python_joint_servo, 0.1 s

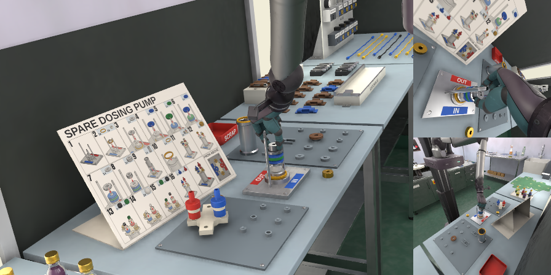R joints -46 86 -32 101 48 -12 13, 487 3 911, -12 -28 -95, 92 -38 0, 12, tips 16 28 124, 16 65 125, 6 45 63, -10 41 56, -22 42 51. Torso joints 971. Base. Camera -12 1119 1369, 50 -80 -32, -86 -49 -13
arm.servo_j([-0.796, 1.505, -0.555, 1.763, 0.832, -0.204, 0.228])
arm.gripper.move(0.012)
arm.move_thumb(0.016, 0.028, 0.124)
arm.move_index(0.016, 0.065, 0.125)
arm.move_middle(0.006, 0.045, 0.063)
arm.move_ring(-0.010, 0.041, 0.056)
arm.move_little(-0.022, 0.042, 0.051)
torso.move(0.971)
base.move(0.000, 0.000, 0.000)

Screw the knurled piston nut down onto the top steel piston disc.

arm.servo_j([-0.686, 1.459, -0.457, 1.807, 0.628, -0.383, 0.214])
arm.gripper.move(0.014)
arm.move_thumb(0.017, 0.025, 0.124)
arm.move_index(0.017, 0.066, 0.125)
arm.move_middle(0.006, 0.043, 0.064)
arm.move_ring(-0.010, 0.041, 0.057)
arm.move_little(-0.021, 0.041, 0.051)
